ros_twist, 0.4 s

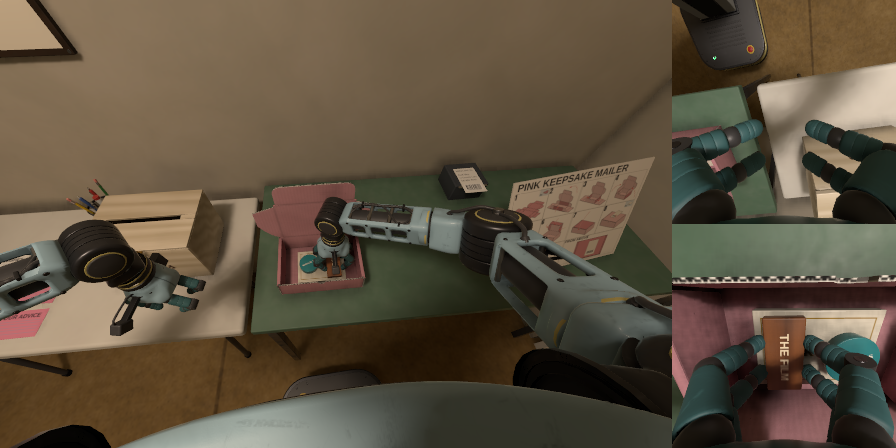R 454 -47 34, 0 0 -100, 4 100 0, 36, tips 19 -26 130, 19 27 131, -19 27 131, -19 -26 131. L 340 298 172, 0 0 -100, 21 98 0, 36, tips 19 26 110, 19 -26 111, -19 -26 110, -19 26 110. Base. Head -8 55. Camera 125 -8 703, 57 -8 -82, -14 -99 0

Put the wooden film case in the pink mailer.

right_twist: {linear: {x: 0.000, y: 0.000, z: -0.001}, angular: {x: 0.00, y: 0.00, z: 0.00}}
right_gripper: {position: 0.035}
right_thumb: {thumb_x: 0.000, thumb_y: -0.032, thumb_z: 0.008}
right_index: {index_x: 0.000, index_y: 0.056, index_z: 0.017}
right_middle: {middle_x: 0.000, middle_y: 0.052, middle_z: 0.014}
right_ring: {ring_x: 0.000, ring_y: -0.047, ring_z: 0.013}
left_twist: {linear: {x: 0.000, y: 0.000, z: 0.000}, angular: {x: 0.00, y: 0.00, z: 0.00}}
left_gripper: {position: 0.036}
left_thumb: {thumb_x: 0.000, thumb_y: 0.000, thumb_z: 0.000}
left_index: {index_x: 0.000, index_y: 0.000, index_z: 0.000}
left_middle: {middle_x: 0.000, middle_y: 0.000, middle_z: 0.000}
left_ring: {ring_x: 0.000, ring_y: 0.000, ring_z: 0.000}
cmd_vel: {linear: {x: 0.000, y: 0.000}, angular: {z: 0.000}}
head: {pan: 0.00, tilt: 0.00}
